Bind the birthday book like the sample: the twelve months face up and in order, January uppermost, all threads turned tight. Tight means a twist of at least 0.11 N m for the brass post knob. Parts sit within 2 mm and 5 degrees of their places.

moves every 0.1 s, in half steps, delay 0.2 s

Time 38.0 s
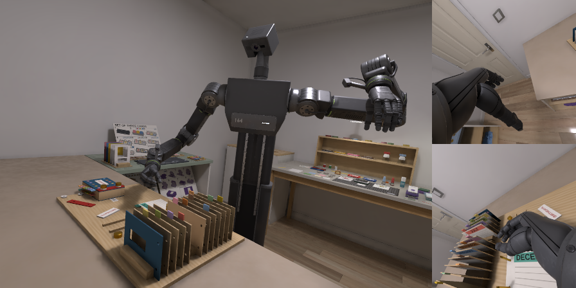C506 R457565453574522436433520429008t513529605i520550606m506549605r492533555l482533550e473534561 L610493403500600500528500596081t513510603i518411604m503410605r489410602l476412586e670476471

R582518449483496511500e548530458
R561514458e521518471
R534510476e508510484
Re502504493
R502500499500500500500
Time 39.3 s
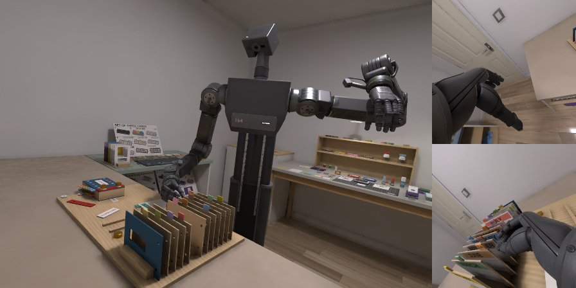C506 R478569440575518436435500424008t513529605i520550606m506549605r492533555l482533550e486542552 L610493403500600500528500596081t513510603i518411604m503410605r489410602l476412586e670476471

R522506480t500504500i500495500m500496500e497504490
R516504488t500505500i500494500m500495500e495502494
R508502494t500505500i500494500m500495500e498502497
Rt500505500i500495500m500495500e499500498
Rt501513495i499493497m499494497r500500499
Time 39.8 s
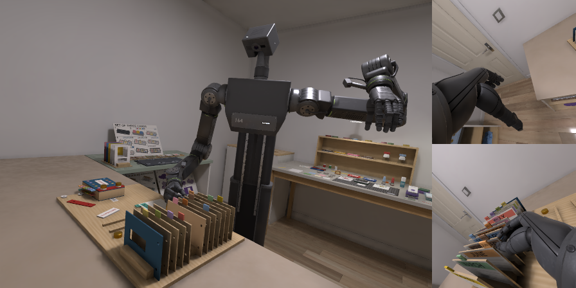C506 R482571437575518436435500424001t513532605i520546606m506546605r492533555l482533550e486543550 L610493403500600500528500596081t513510603i518411604m503410605r489410602l476412586e670476471

R500498503t504530483i496485492m498487491r500500498l500500498
R496492505t507542469i494480487m497481485r500500497
R484476515t508542468l501500498
R470462526t508542469i493478487m498480486r500500498l501500498
R451454541t508541470r500500498
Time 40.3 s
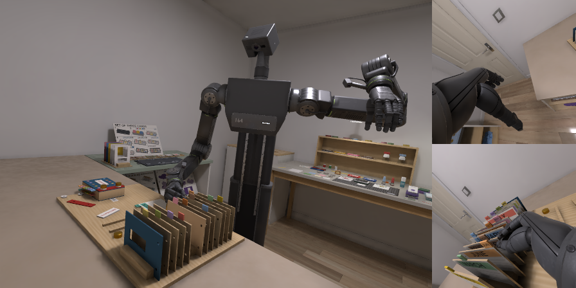C506 R482570437575518436435500424000t513535604i520543605m506544604r492533553l482533548e485542551 L610493403500600500528500596081t513510603i518411604m503410605r489410602l476412586e670476471

R433454554r500500498l500500498
R414456572r500500498l500500498
R399460586
R391460595r500500498l500501498e473460554
R388462597500500497500e470458549
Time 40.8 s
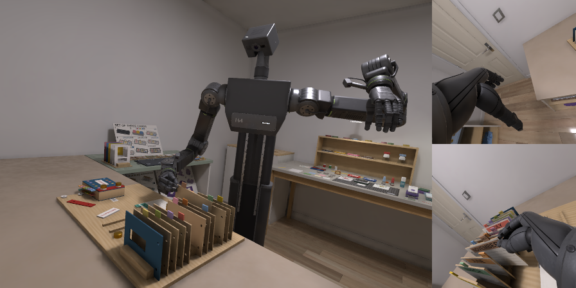C506 R470561447575518436435500424000t513535604i520544605m505544604r492533550l482533545e478536560 L610493403500600500528500596081t513510603i518411604m503410605r489410602l476412586e670476471

R395468589508500491500e456450547
R406476578520500480500i493476486m498479487r499501499l500501499
R430486557532500470500
R453496537542500463500
R469504522547500459500
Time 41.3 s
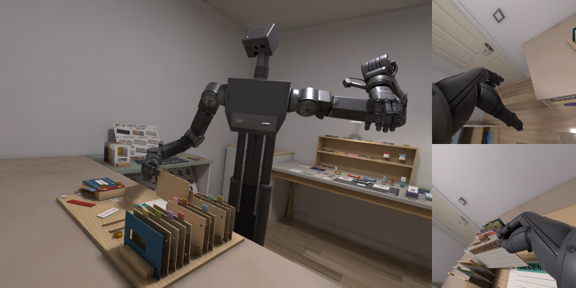C506 R448555465576518437435509424000t513535604i520544606m505544605r492534548l482534543e468525570 L610493403500600500528500596081t513510603i518411604m503410605r489410602l476412586e670476471

R475508514548502458500r500501499
R479510512551502458500
R482512509551502458500e407416484
R482516509552502460500e416426474
R483518508552502460500e429442467
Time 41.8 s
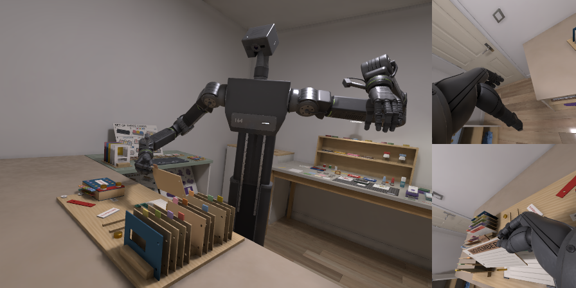C506 R442556470581515443444552435000t513535604i520544606m505544605r492535547l482535543e450509571 L610493403500600500528500596081t513510603i518411604m503410605r489410602l476412586e670476471

R482520506553502461500e441456463
R484522505555502463500e447468458
R482526503556504464500e445468449
R484528502556504464500
R483528501557504466500
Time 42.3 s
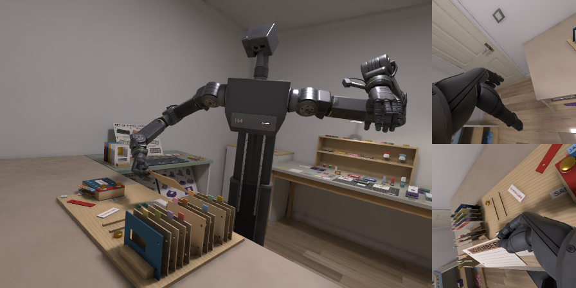C506 R439560471584512447464585462000t513535604i520544606m506544605r492535547l482535543e437500564 L609493403500600500528500596081t513510603i518411604m503410605r489410602l476412586e670476471

R484528499555502467500
R486530501551502471500
R487530503542502475500
R490532503528502484500
R495530504
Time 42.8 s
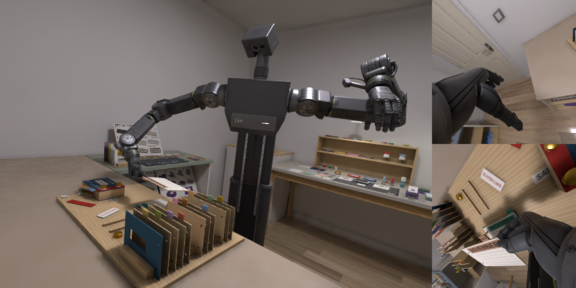C506 R436566471585511449486599499000t513535604i520544606m506544605r492535547l482535543e427495550 L609493403500600500528500596081t513510603i518411604m503410605r489410602l476412586e670476471

R500522503
hold
hold
hold
hold
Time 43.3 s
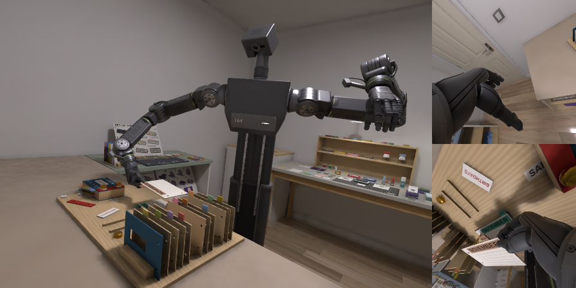C506 R434571471586511450492599508000t513535604i520544606m506544605r492535547l482535543e427499547 L609493403500600500528500596081t513510603i518411604m503410605r489410602l476412586e670476471

R500508503501500502500
R500516503503500500500
R500522503
R500524503
R500522503
R501520504
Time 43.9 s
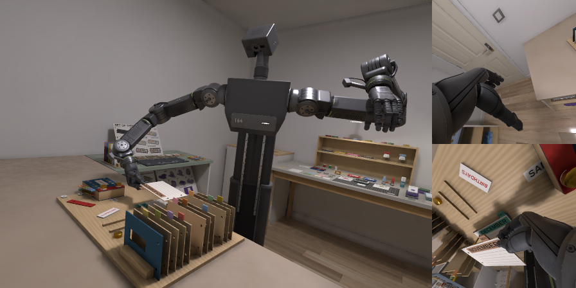C506 R434574471586512450492599510000t513535604i520544606m506544605r492535547l482535543e428501546 L609493403500600500528500596081t513510603i518411604m503410605r489410602l476412586e670476471

R501516502
R500516503503500500500
R501514502
R501512502
R501510502500496500500
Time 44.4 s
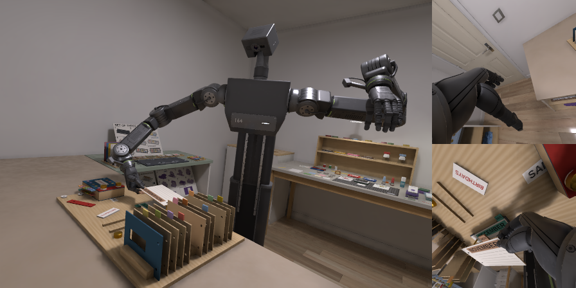C506 R434578472586512450491599510000t513535604i520544606m506544605r492535547l482535543e429505545 L609493403500600500528500596081t513510603i518411604m503410605r489410602l476412586e670476471

R498506501500492500500
R500502503500496500500t507540471m497479485r500501500l500501500
R500500503500504500500
R502502503500512500500
R502500503500514500500
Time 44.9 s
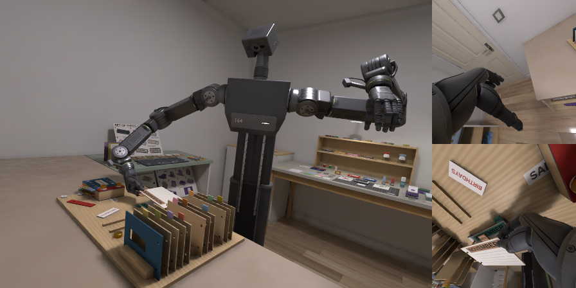C506 R434580472587513452491599510000t512535604i520543605m506544605r492535547l482535543e430506544 L609493403500600500528500596081t513510603i518411604m503410605r489410602l476412586e670476471

R501500502500506500500
R503500500500496500500
R502502499499490498500
R502502499500488497500
R500502500502496499500
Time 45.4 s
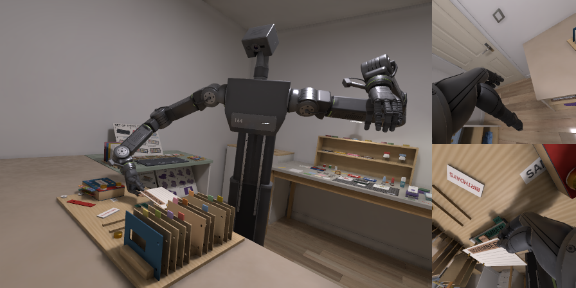C506 R434580472585513449492599511000t512535604i520543605m506544605r492536547l482536543e430506544 L609493403500600500528500596081t513510603i518411604m503410605r489410602l476412586e670476471

R500502503500502500500
hold
hold
hold
hold
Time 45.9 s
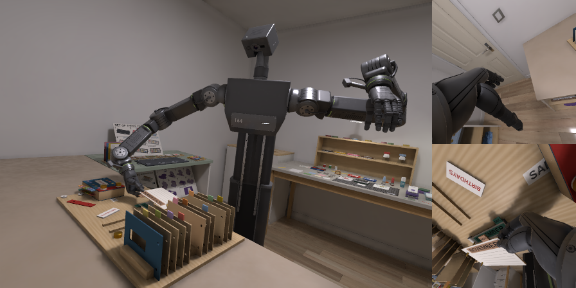C506 R434581472586512450492599511000t512535604i520543605m506544605r492536547l482536543e430507544 L609493403500600500528500596081t513510603i518411604m503410605r489410602l476412586e670476471

R502504499509500511500
R503508500517500522500
R504512499526500530500
R504512499529500534500
R503512498529500534500
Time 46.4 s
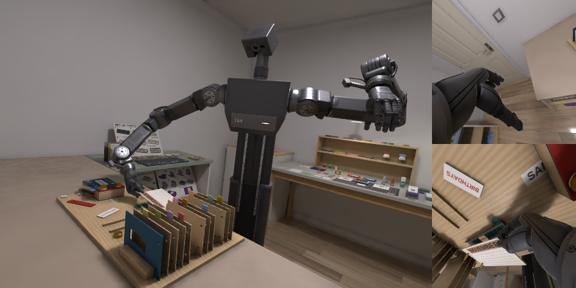C506 R434583471584524452483597519000t512535604i520543605m506544605r492536547l482536543e428504543 L609493403500600500528500596081t513510603i518411604m503410605r489410602l476412586e670476471

R503512500526500530500t506533481i495481490m498483490
R501508502517500522500t502512495i498493497m499494497
R500504503t500499500i500501500m500500499
R498500504504500505500t500498500m500500499
Rt500498500i500501499m500501499
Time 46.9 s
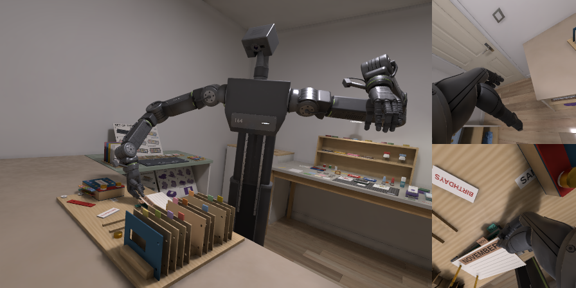C506 R435586471578547457466588533000t512534604i520545606m506546606r492536547l482536543e425499541 L609493403500600500528500596081t513510603i518411604m503410605r489410602l476412586e670476471

Rt500498500i500502500m500501500e505506506
Rt501495500i500506500m500505500r500500501l500499501e513522513
R500500503t501495500i500506500m500505500r500499504l500500502e520534520
R498498504t500498500i500502500m500502500r500499503l500498504e526540523
R489492511496500501500r500497503l500499503e524530527
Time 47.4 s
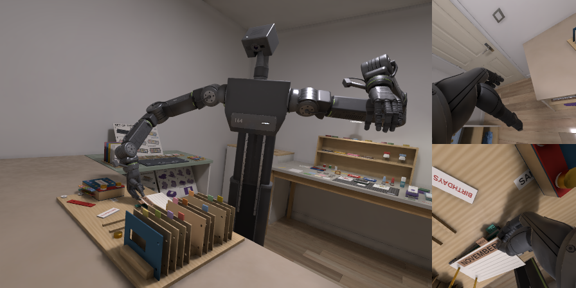C506 R434586472577547458465587534010t513528604i520550605m506551606r492535549l482535544e427501542 L609493403500600500528500596081t513510603i518411604m503410605r489410602l476412586e670476471

R481482518490500500500r500498503l501498504e515508529
R479454519476496498500t500501500m500499499e506474544
R485426509462492499500r500500502e506462554
R495416496446488506500m500499500l500500501e517472565
R503422485438486515500r500501501l500500501
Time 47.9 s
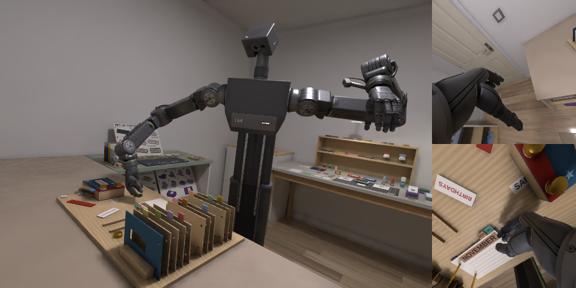C506 R431580474578542454465591524009t512529604i520550606m506550605r492533553l482533549e430501550 L609493403500600500528500596081t513510603i518411604m503410605r489410602l476412586e670476471

R510442474436486525500
R514456466436486529500r500501501
R518468461437488533500
R521474458437488533500r500500501
R524476459437488536500
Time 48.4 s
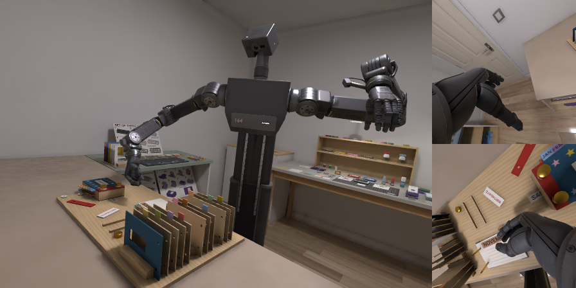C506 R432567468577533446450585481008t512529604i520550606m506550605r492534555l482533550e438505561 L610493403500600500528500596081t513510603i518411604m503410605r489410602l476412586e670476471

R527478456437488536500
R533482451437488536500
R544488446439488535500
R562498437437488533500
R580510427440488534500
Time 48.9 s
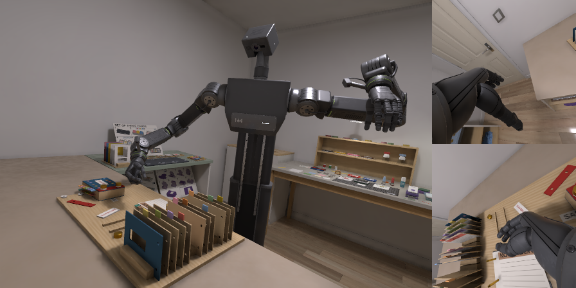C506 R438563458575527440436552444008t512529604i520550606m506550605r492534555l482533550e452520563 L610493403500600500528500596081t513510603i518411604m503410605r489410602l476412586e670476471

R600520420442490533500
R611526414448490530500
R609526418456492524500
R599524426465492520500
R581520437478496514500e551532448
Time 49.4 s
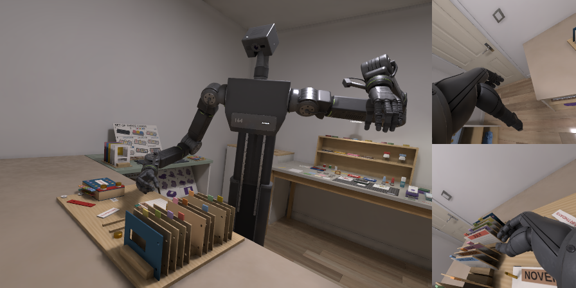C506 R457566442575519436434511426008t512529604i520550606m506550605r492534555l482533550e475540550 L610493403500600500528500596081t513510603i518411604m503410605r489410602l476412586e670476471

R563516451e526516465
R540508469497500502500
hold
hold
hold
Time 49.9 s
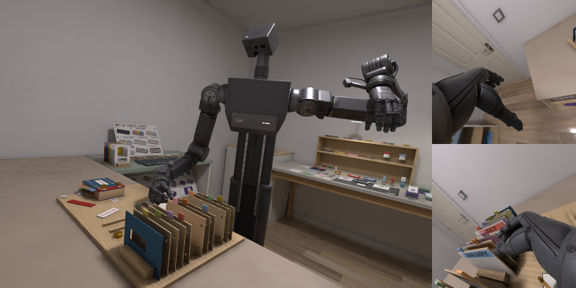C506 R470569432575517436435500424008t512529604i520550606m506550605r492534555l482533550e482545542 L610493403500600500528500596081t513510603i518411604m503410605r489410602l476412586e670476471

hold
R508502494
R517504487
R527506479
R527506479t500502500i500496500m500497500e497504490
R519504485t500504500i500494500m500495500e492502493
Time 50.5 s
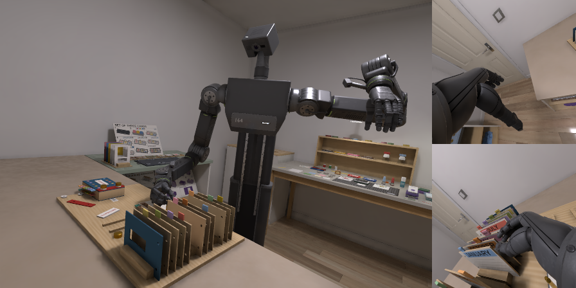C506 R472570430575517436435500424008t512529604i520550606m506550605r492534555l482533550e483545541 L610493403500600500528500596081t513510603i518411604m503410605r489410602l476412586e670476471

R511502494i500494500m500495500e490500497
Rt500504500i500495499m500495499e497500500
Rt501507498i499495498m499496498
R501498502t503524488i496487494m498489493r500501498l500500498
R498492504t506537475i494480489m498482487r500500497
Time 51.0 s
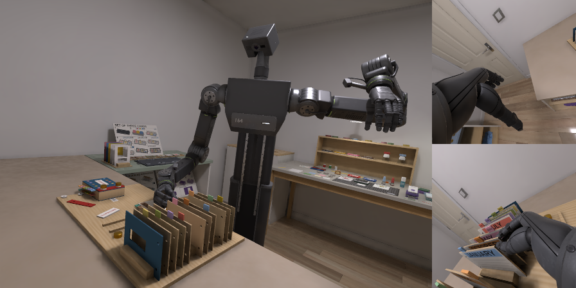C506 R475571427575517436435500424000t512532605i521544606m506545606r492534555l482533550e482545540 L610493403500600500528500596081t513510603i518411604m503410605r489410602l476412586e670476471

R486478511t507540471i494478487m499479486l501500498
R470464523i495477487r500500498l501501498
R454456538t508538472r500500498
R438454553500498500500i494478487r500500498l500500498
R418456571m498480486r500500498l500500498
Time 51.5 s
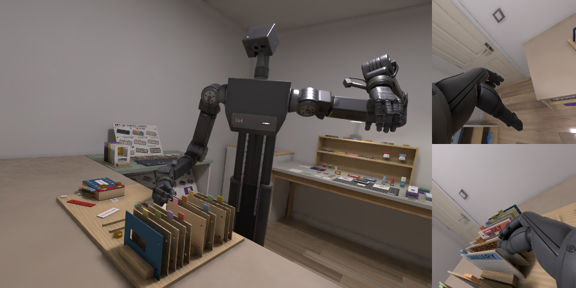C506 R471566430575517436435500424000t512534603i520543605m505544605r492534552l483534547e479544544 L610494403500600500528500596081t513510603i518411604m503410605r489410602l476412586e670476471

R401458584
R390462596r500500498l500500498
R386462598499500498500
R392466596507500492500
R405472586518500484500t507537473r500501499l500501499
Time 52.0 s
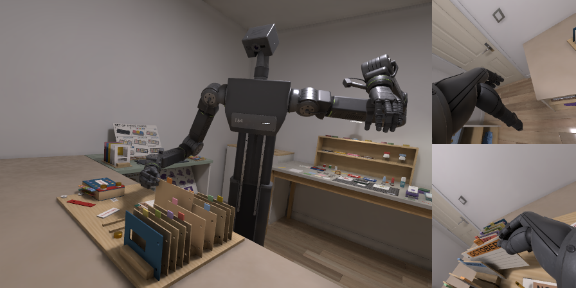C506 R452558447575518436435501424000t513535603i520543605m505544605r492534549l482533544e472537555 L610493403500600500528500596081t513510603i518411604m503410605r489410602l476412586e670476471

R430484570530500474500
R455494553540500464500e428428544
R475502537547500459500e421422536
R485506529550500456500t506537473r499501499l500501499
R490510523551500458500
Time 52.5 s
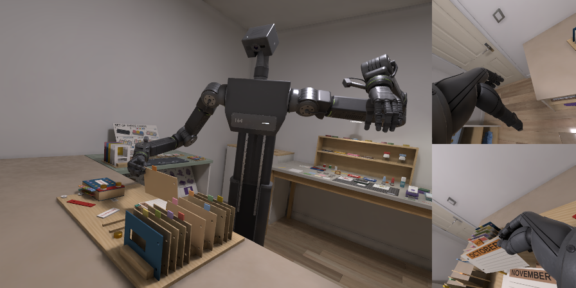C506 R438555461578517440438528427000t513535603i520543605m505544605r492535548l482534543e459525564 L610493403500600500528500596081t513510603i518411604m503410605r489410602l476412586e670476471

R492512522551502458500
R492516522552502460500
R492520522552502460500
R493524521553502461500
R493528518555502463500e436438466
